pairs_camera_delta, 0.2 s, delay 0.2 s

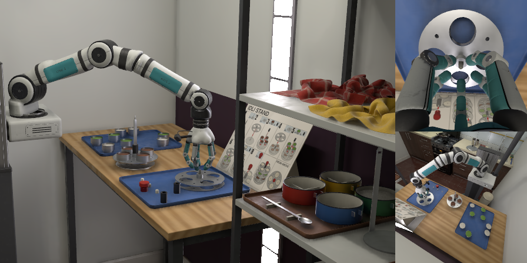R 9 126 2109, -2 97 24, 40 -21 89, 38, tips 0 -27 147, 26 -9 147, 16 22 146, -16 22 146, -26 -8 147. Base. Camera 707, 2 -97 -24

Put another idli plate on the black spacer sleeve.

position x=+0 y=+15 z=+4 thumb thumb_x=+0 thumb_y=+1 thumb_z=+0 index index_x=+0 index_y=+0 index_z=+0 middle middle_x=+0 middle_y=+0 middle_z=+0 ring ring_x=+0 ring_y=+0 ring_z=+0 little little_x=+0 little_y=+0 little_z=+0 | base forward=+0 left=+0 turn_left=+0.0
